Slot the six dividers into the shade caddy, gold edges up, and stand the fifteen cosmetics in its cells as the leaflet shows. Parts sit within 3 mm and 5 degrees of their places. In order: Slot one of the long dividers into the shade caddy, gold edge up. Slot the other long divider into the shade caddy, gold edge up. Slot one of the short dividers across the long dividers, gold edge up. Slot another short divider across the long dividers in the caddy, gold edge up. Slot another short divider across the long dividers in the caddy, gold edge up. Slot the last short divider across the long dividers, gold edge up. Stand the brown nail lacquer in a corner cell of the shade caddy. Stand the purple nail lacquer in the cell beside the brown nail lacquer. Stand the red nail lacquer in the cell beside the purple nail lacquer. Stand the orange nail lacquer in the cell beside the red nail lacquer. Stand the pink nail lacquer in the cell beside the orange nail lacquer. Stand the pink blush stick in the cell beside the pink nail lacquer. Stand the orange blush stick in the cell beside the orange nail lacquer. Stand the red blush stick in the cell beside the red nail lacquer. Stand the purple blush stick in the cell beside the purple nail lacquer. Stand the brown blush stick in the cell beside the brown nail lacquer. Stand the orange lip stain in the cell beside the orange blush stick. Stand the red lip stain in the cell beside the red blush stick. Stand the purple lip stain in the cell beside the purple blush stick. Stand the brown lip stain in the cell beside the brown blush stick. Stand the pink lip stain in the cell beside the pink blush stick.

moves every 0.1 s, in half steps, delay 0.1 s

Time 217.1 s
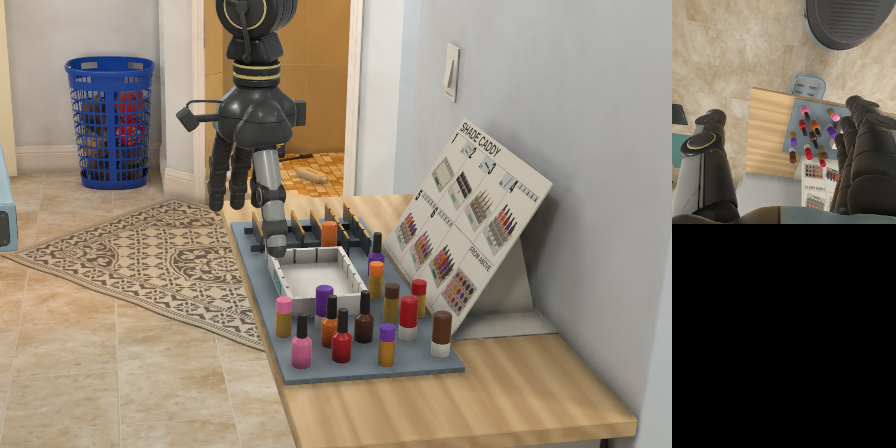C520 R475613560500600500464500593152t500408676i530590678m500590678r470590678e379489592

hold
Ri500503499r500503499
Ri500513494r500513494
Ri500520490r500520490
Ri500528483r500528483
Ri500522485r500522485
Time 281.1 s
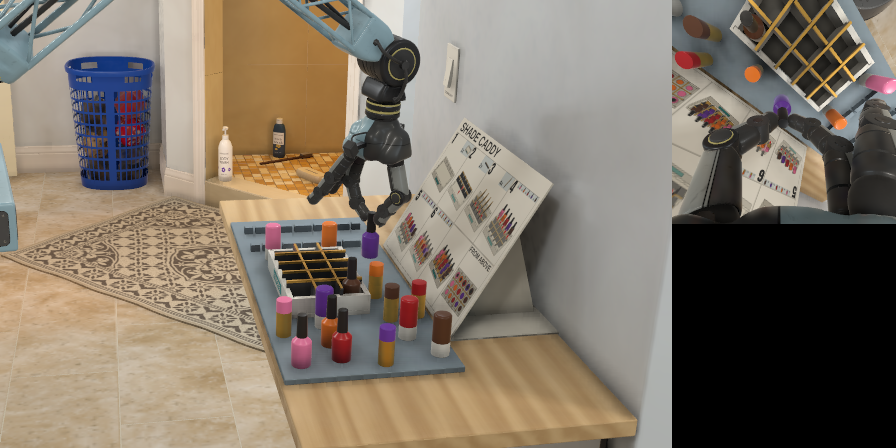C520 R518647669495600504421494560010t500481675i530608670m500514677r470613666e435520618

R459472428i500502498r500492505
R465496438r500492505
R476516452r500492505
R487528472
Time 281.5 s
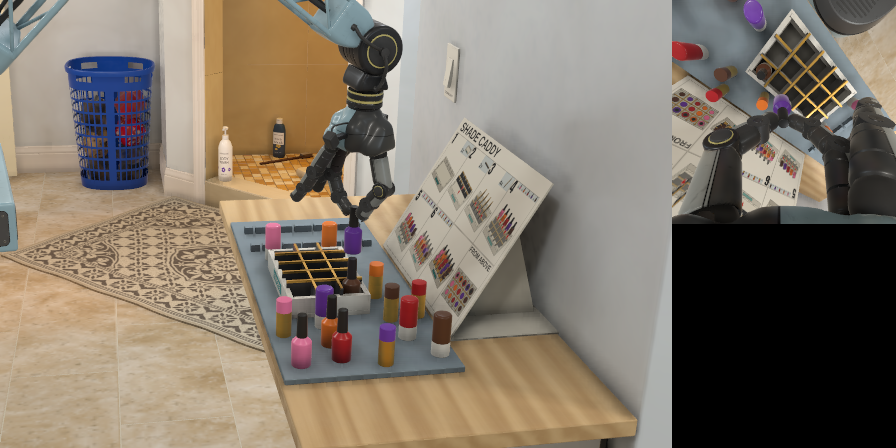C520 R510641655495600504420494560010t500481675i530603674m500514677r470604672e425511610

R494528487
R497518497
R498506501
hold
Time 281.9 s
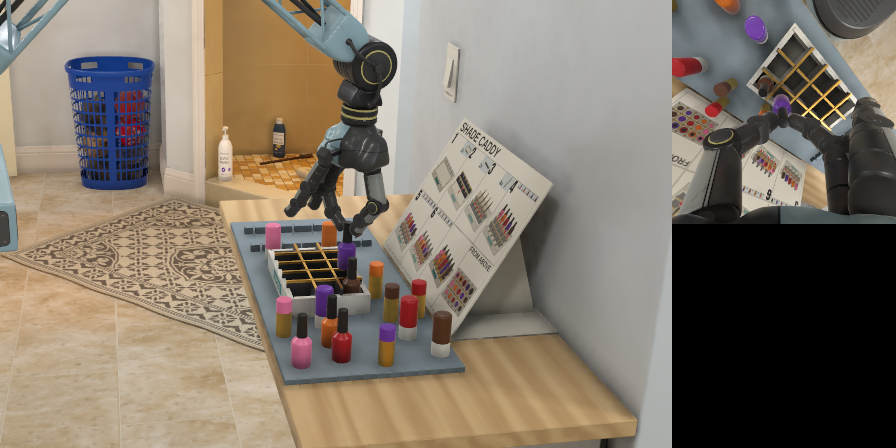C520 R508646651495600504421493560010t500481675i530602674m500514677r470598675e426512608

hold
R500518500
R500536500
R500548500
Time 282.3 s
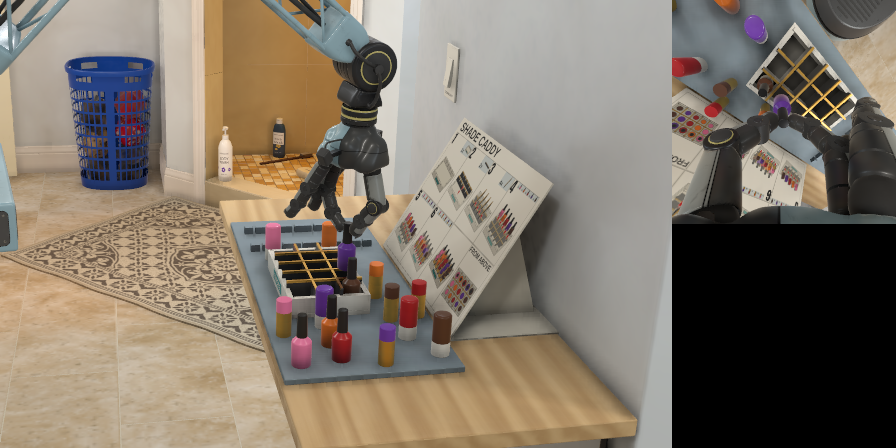C520 R508647651495600504421493560010t500481675i530602674m500514677r470598675e426513608

R500548500
R499538498
R500524500
hold
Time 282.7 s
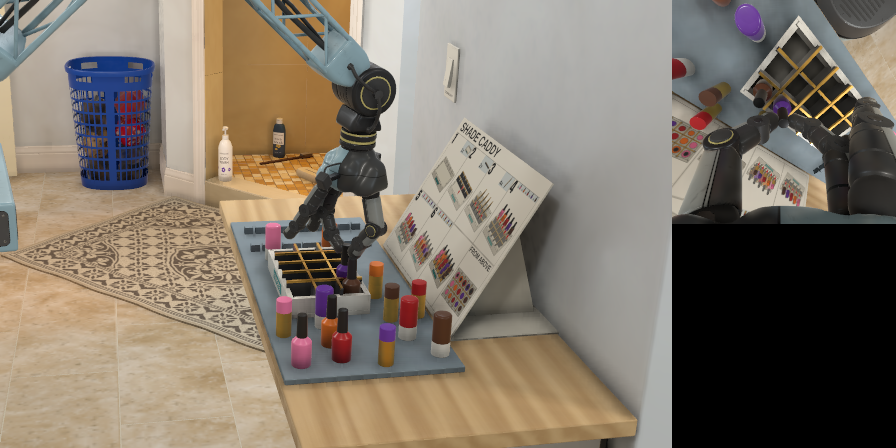C520 R508657651494600504421493560010t500481675i530602674m500514677r470598675e431517608

R498502501
hold
hold
R500502500t500505498i500503498m500492497
R500504500t500499500i500501500m500499500
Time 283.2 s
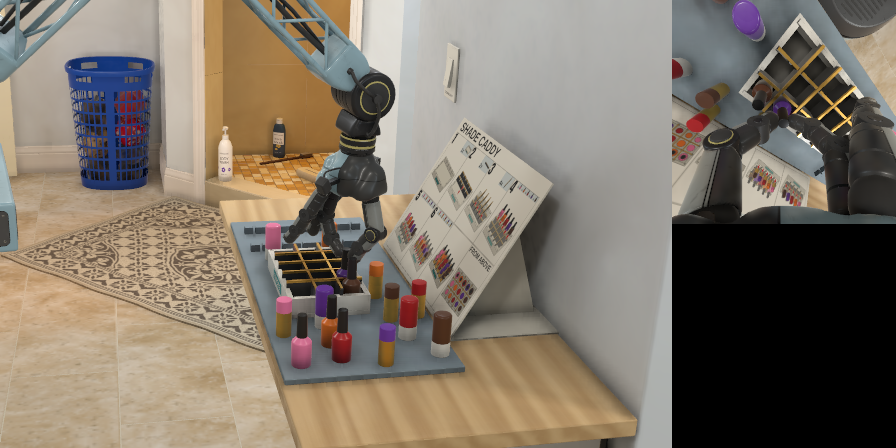C520 R508658651495600504421493560010t500481675i530602674m500514677r470598675e431517608

R500504500m500501500
Rt500499500
Rt500499500m500501500
R500500500t500498500m500501500r500502499
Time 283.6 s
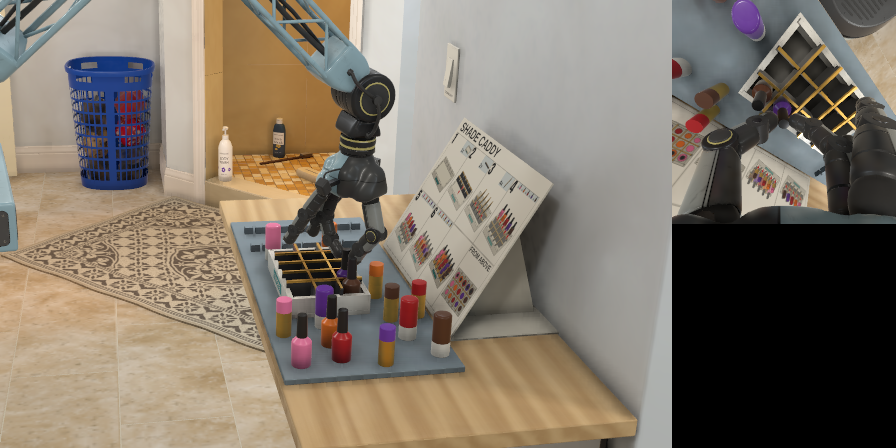C520 R508659651495600504421493560013t500480675i530602674m500516678r470598675e432518608

R500492500t500497500i500504498m500503500r500505497
R500484500
R499466498t500499500i500508495r500509494
R498454491t500499500i500512491m500503500r500515490
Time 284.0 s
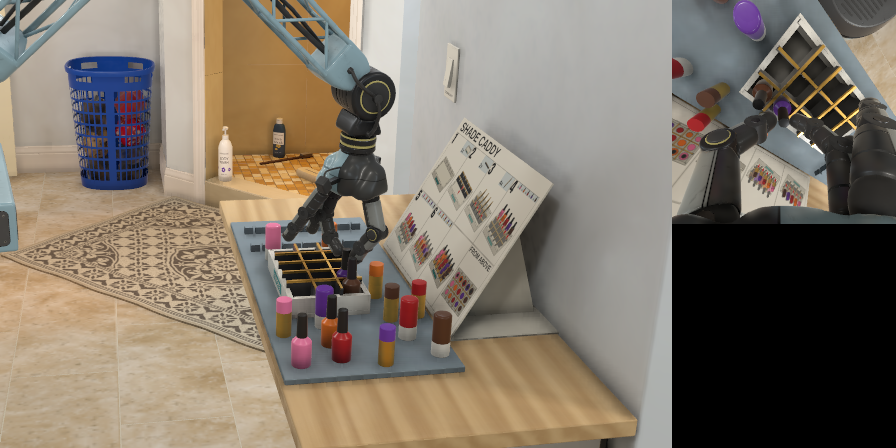C520 R508658651495600504421493560017t500478675i530605672m500518678r470601674e431517608

R500450459i500510493r500516489
R499456423t500499500i500513490r500513490
R498472396r500509493
R497488389i500509492r500506495
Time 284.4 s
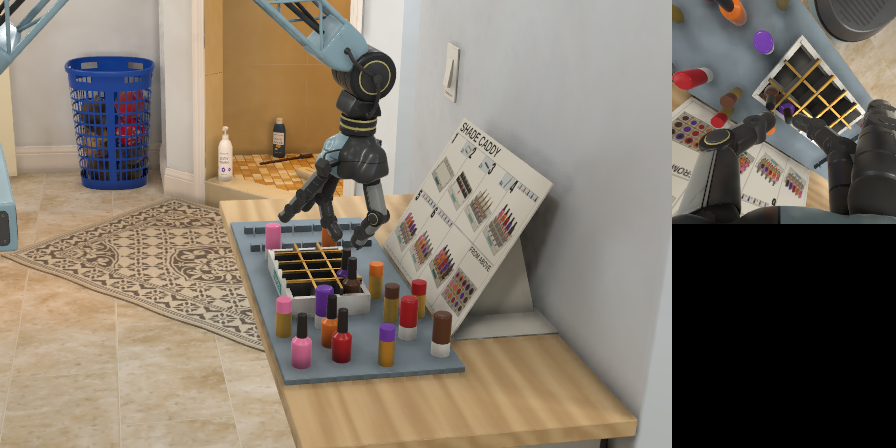C520 R508648643495600504421494560021t500477675i530614666m500521678r470618662e425512604

R496502387i500505495r500504497
R497508386i500504496
R496512387i500503497r500501499
R497514392i500503497
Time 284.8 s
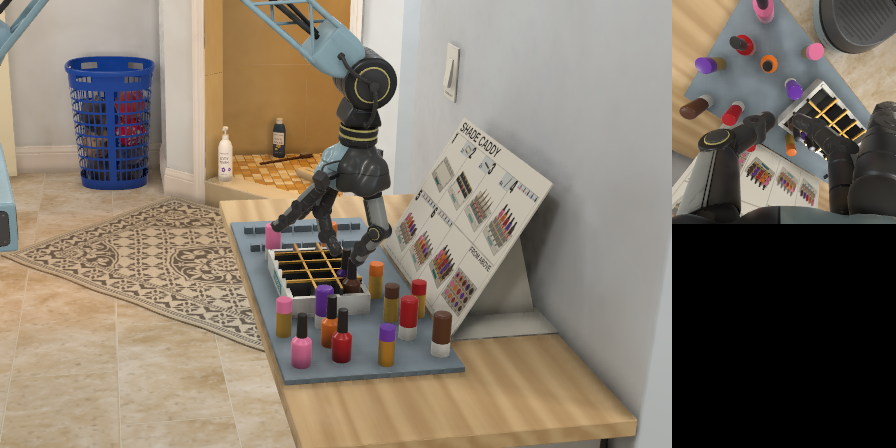C520 R507647620495600504420493560022t500476675i530619662m500522678r470624657e420512593

R497516404
R498516422i500503497
R497518443i500503497
R500518462499502498500
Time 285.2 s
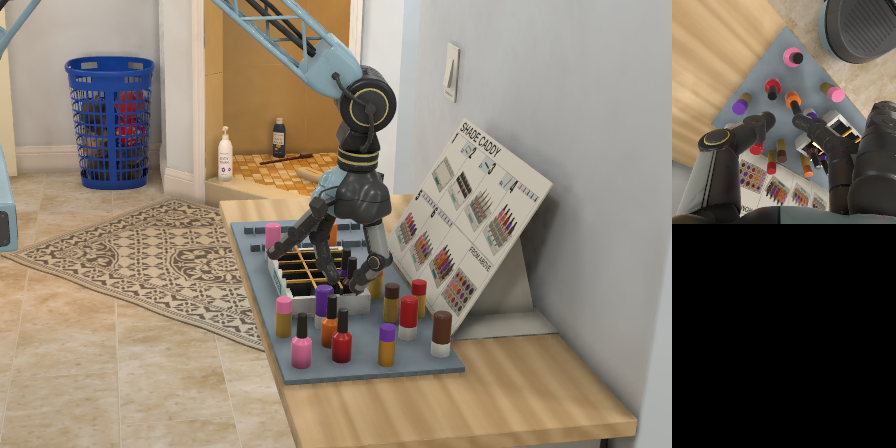C520 R506650599495600504420493560022t500476675i530617663m500522678r470624657e418514584

R499512480
hold
Ri500506495
hold
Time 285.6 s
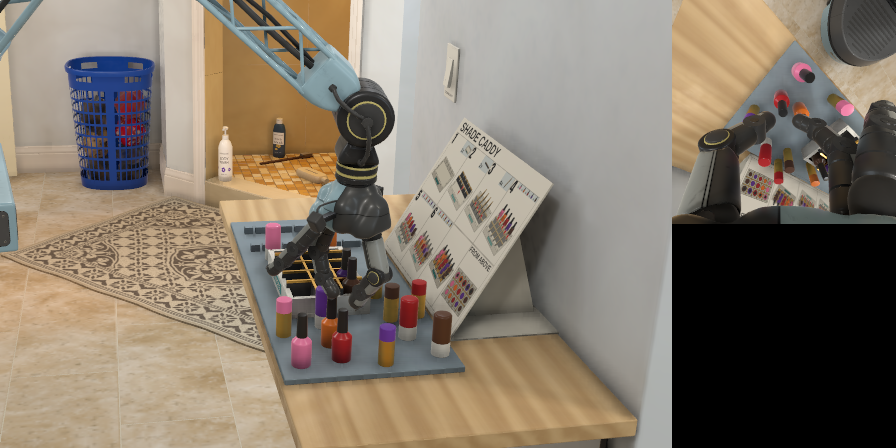C520 R506653594495600504421494561022t500476675i530616665m500522678r470624657e418515581

R501504502
R500522500i500505496
R500542500t500501500i500507494m500499500
R500540500501498502500t500504500m500496500
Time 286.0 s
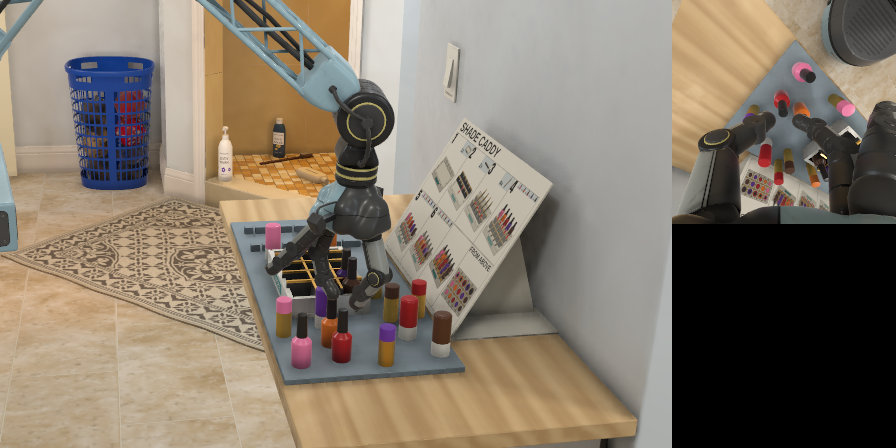C520 R506654594495600504421494561022t500476675i530619662m500522678r470624657e419516581

R498524501
Rm500496500
Rt500504500m500496500
Rt500501500m500498499
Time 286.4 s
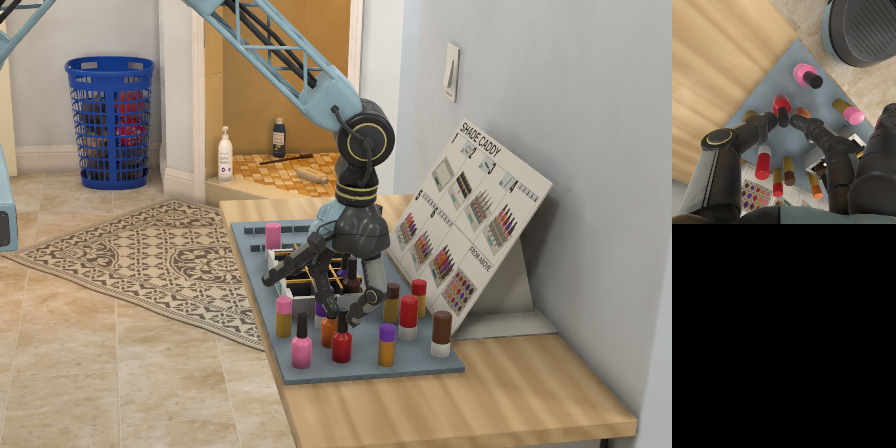C520 R506660594495600504420493560015t500480675i530625657m500518678r470624657e421519580

R500496500t500504498i500498502m500492497r500497503
R500476500t500508497i500494505m500486494r500493506
R500450500t500510496i500490508m500484494r500493506
R500420500t500510496r500492506
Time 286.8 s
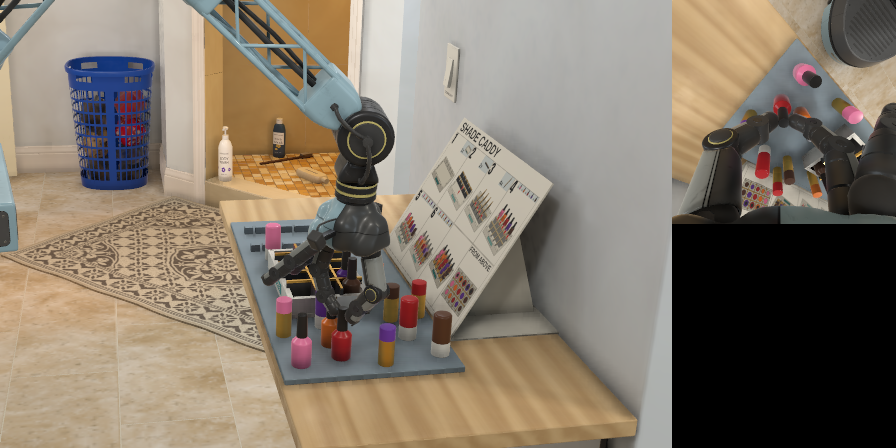C520 R506659594495600504420493560011t500481675i530623659m500515677r470622659e420518581

R499402506i500492506r500492506
R500400531t500510496i500492505r500492506
R500414560i500492505r500492505
R500436588498500501500i500492505r500492505
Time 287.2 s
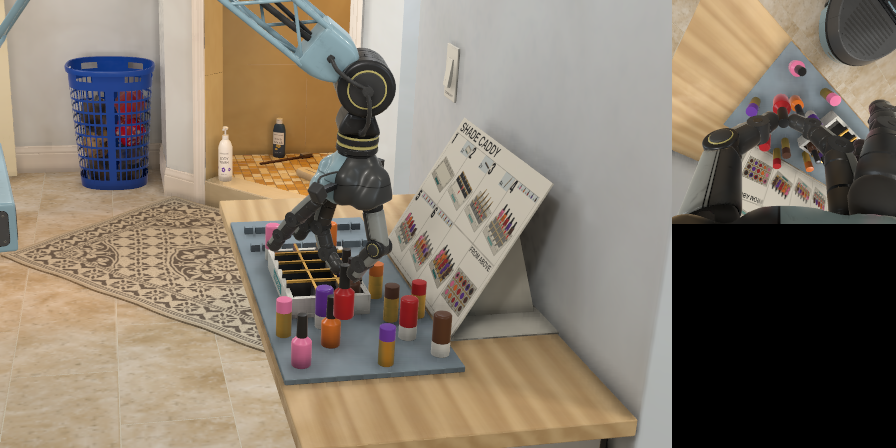C520 R506640596495600504421493560010t500482675i530612667m500515677r470612667e413510584

R500454601i500492505r500492505
R499466609i500492505r500492505
R500474614i500493504r500493504
R498484615
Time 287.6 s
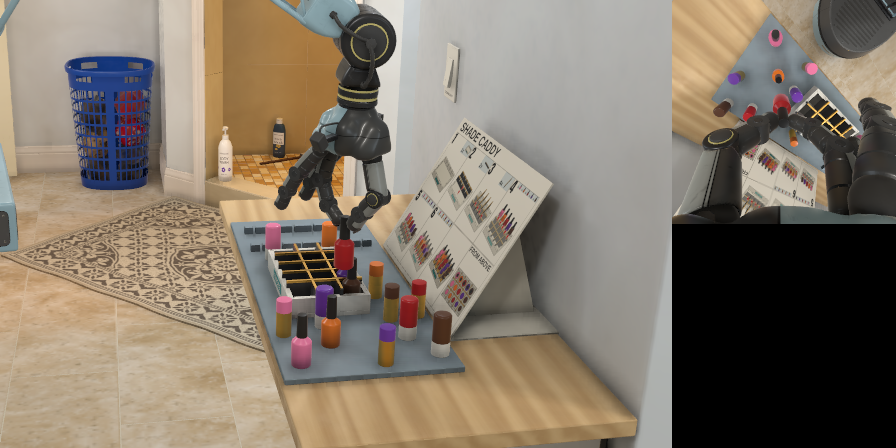C520 R506629616495600503421494560010t500482675i530602673m500515677r470603673e411504595

R498492615
R500502614e520504538
R499514612i500498500r500498501e528510537
R500534604e535516536
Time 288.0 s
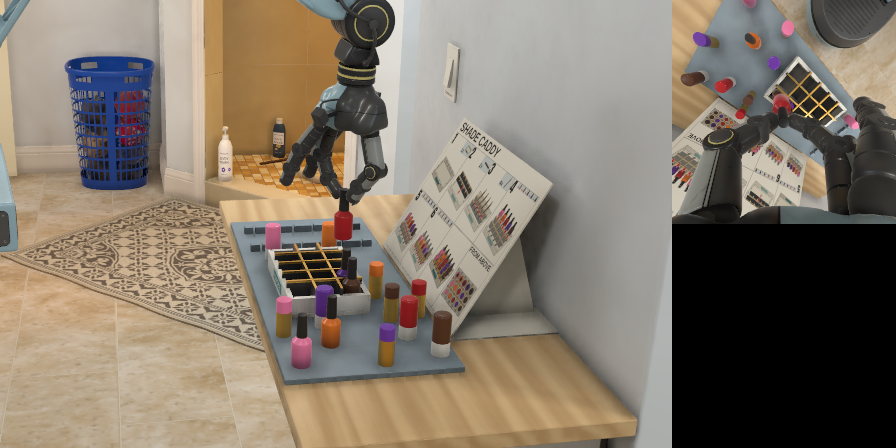C520 R506627638495600503421494560010t500482675i530598675m500515677r470599675e414504604

R501550592502500499500i500498501e539522535
R499562565e539526525
R499566537e534528513
R500556513e527524504
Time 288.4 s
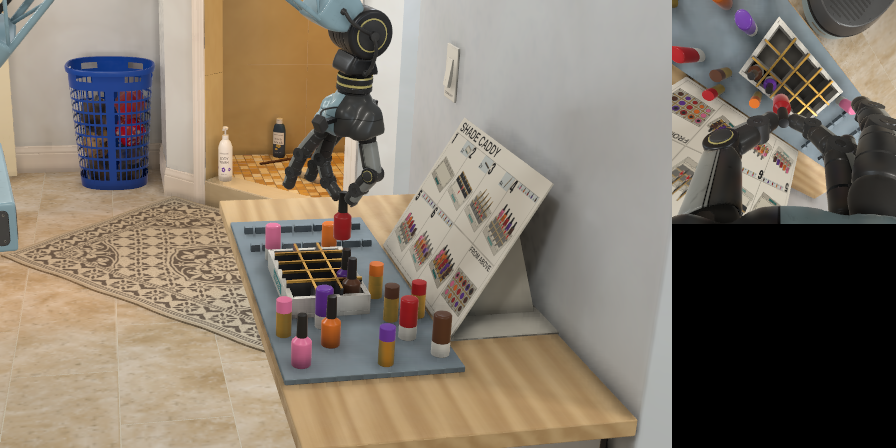C520 R505637660495600504421494561010t500482675i530596676m500515677r470597676e422508612

R500542503e520518499
R498520501
hold
R500500500
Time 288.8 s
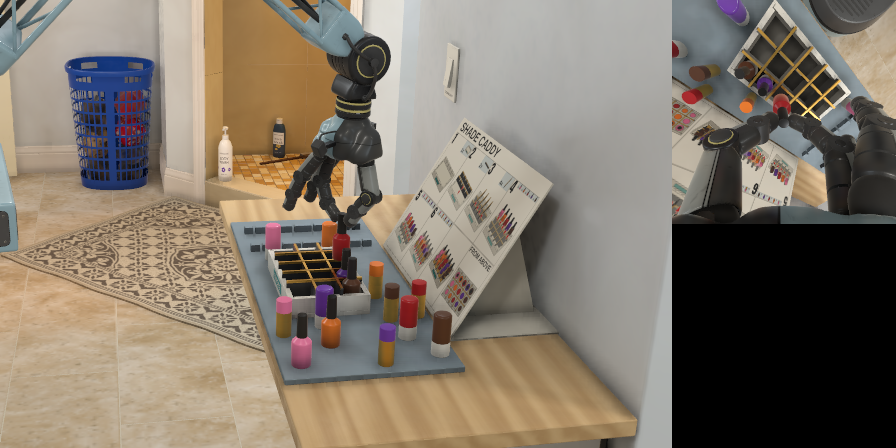C520 R505646662495600504421493561010t500482675i530596676m500515677r470597676e427512612

hold
R500502497
R500516497
R500534500
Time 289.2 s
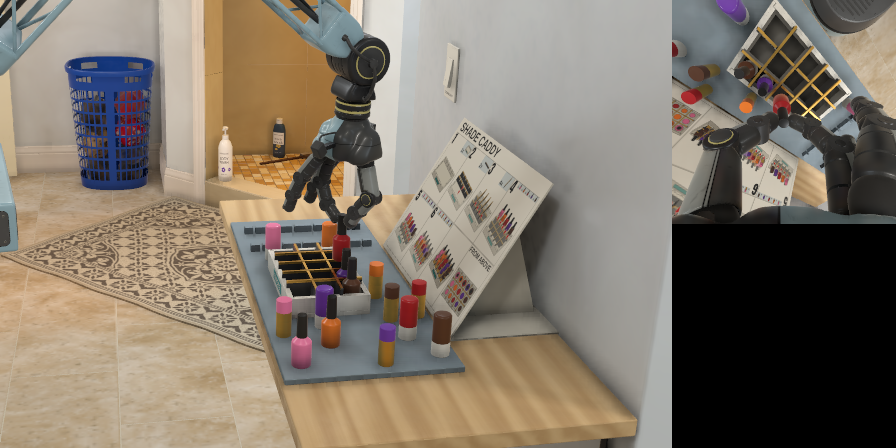C520 R506646661495600504421494561010t500482675i530596676m500515677r470597676e427512612

R500548500
R500550500
R499538498
R500524500
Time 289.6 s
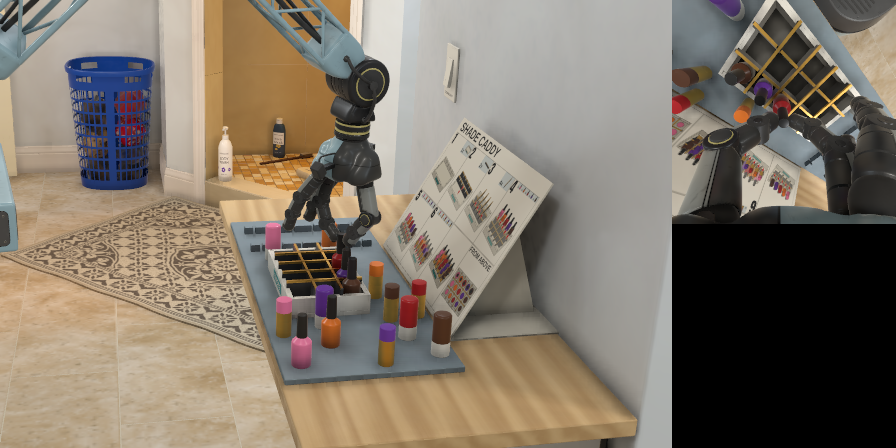C520 R506656661495600504421493561010t500482675i530596676m500515677r470597676e431516612

hold
hold
R500500500
hold
Rt500508497m500489496
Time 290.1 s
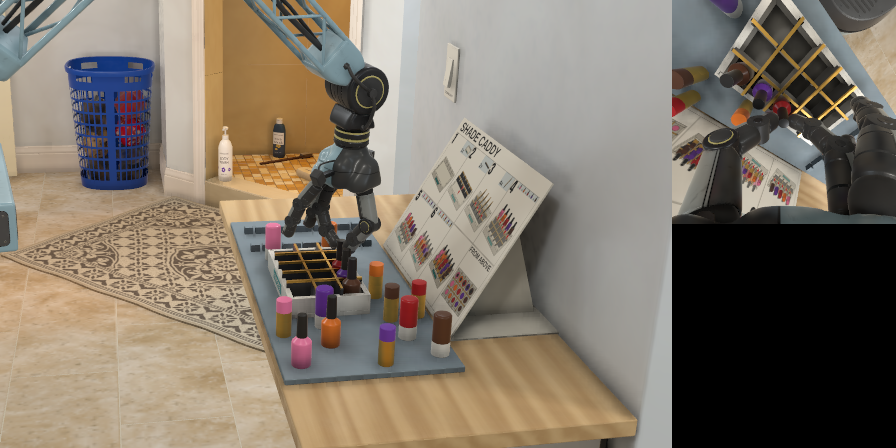C520 R506658661495600504421494561010t500482675i530596676m500515677r470597676e432517613

R500502500t500503499m500496499
Rt500499500m500501500
R498504501
Rt500499500
Rt500499500m500501500
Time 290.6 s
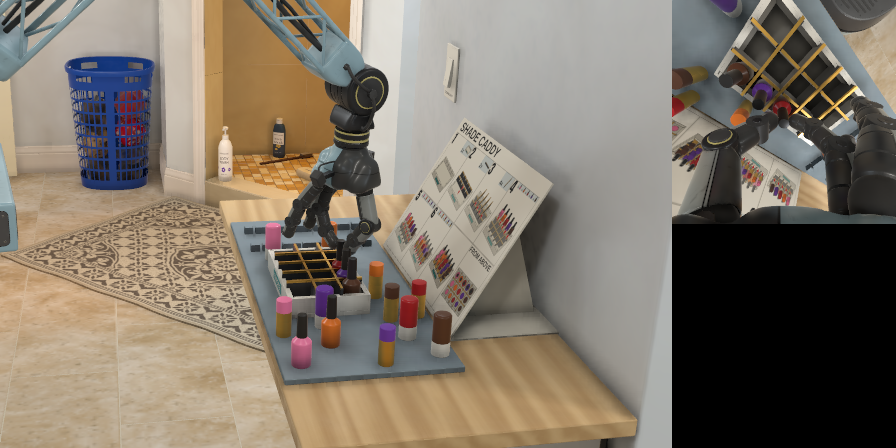C520 R506659661495600504421494561013t500480675i530596676m500517678r470597676e432517613

R500498500t500498500
R500492500m500501500
R500484500
R499468496
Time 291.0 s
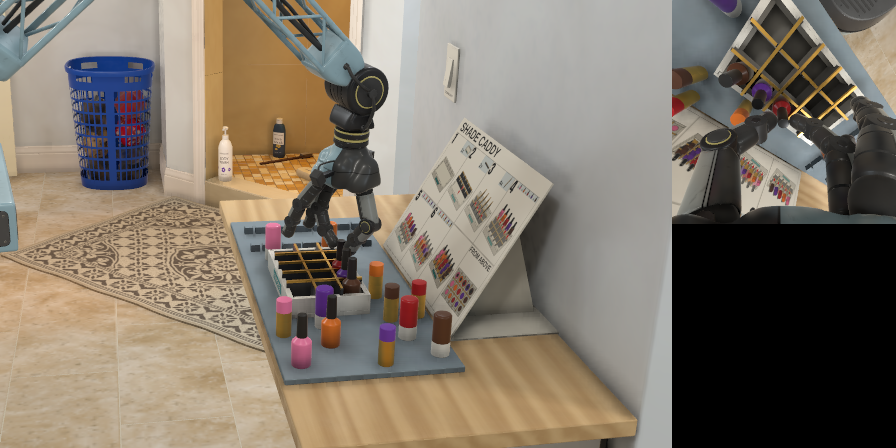C520 R506658662495600504421494561016t500478675i530596676m500517678r470597676e432517613

R500454487m500501500
R497446458t500499500i500505497m500503500r500505497
R496450429i500516491m500503500r500515491
R493466403t500498500i500522486m500503500r500520487
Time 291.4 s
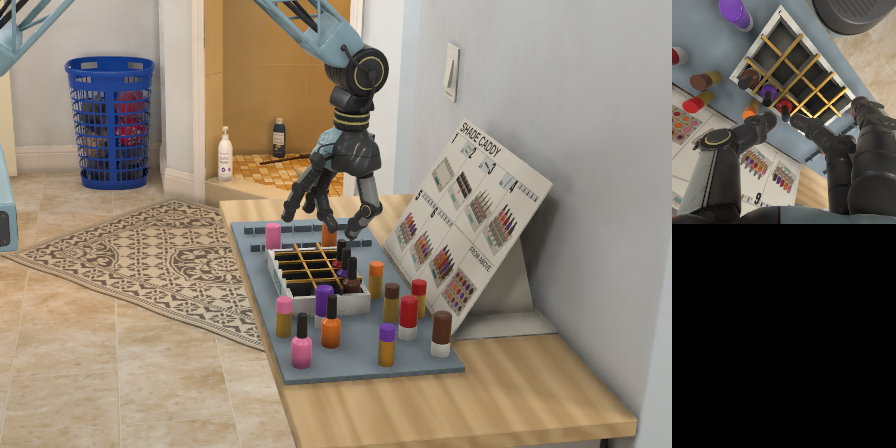C520 R505649656495600504421494560018t500478675i530598675m500519678r470599674e427513611

R494484391t500498501i500518488
R494498389i500514490r500513490
R493506387i500509493r500509493
R491514391
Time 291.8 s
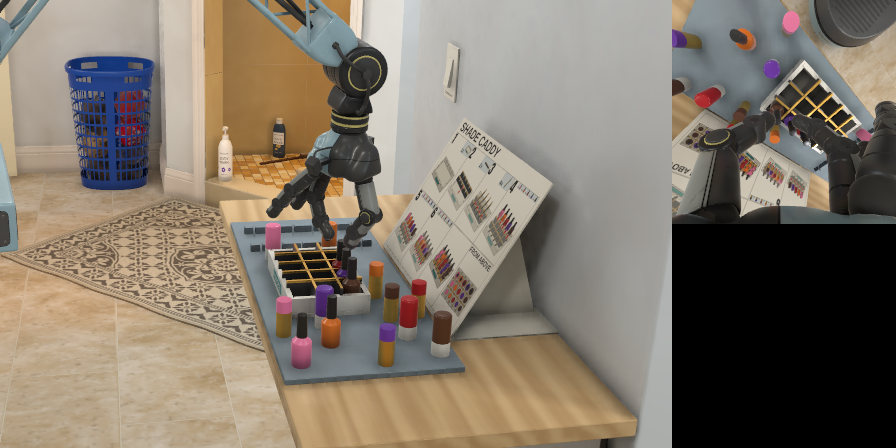C520 R504646633495600504421494560022t500476676i530621660m500521678r470619661e420509600

R492518395r500503497
R495520409i500501499r500501499
R495520424i500501499r500501499
R497520446
